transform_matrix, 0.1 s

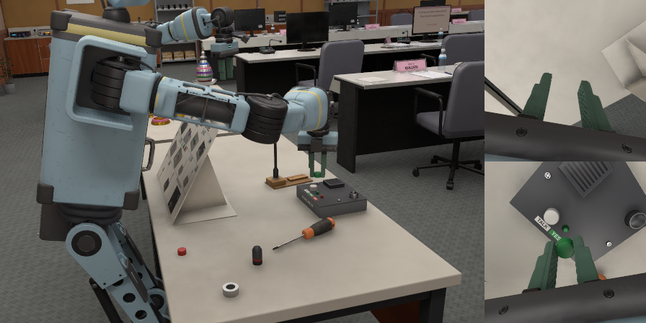R 565 -112 108, 0 0 -100, 88 -48 0, 21. L 422 402 331, 1 0 -100, -76 -65 -1, 34. Base. Camera 28 -1334 608, 23 92 -33, 96 -26 -4
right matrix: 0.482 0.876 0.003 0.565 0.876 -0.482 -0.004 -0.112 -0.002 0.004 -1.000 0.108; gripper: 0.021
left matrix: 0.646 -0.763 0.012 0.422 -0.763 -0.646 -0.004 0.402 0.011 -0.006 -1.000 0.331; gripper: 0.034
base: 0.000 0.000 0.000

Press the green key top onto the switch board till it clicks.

right matrix: 0.479 0.878 0.005 0.567 0.878 -0.479 -0.004 -0.111 -0.001 0.006 -1.000 0.101; gripper: 0.000
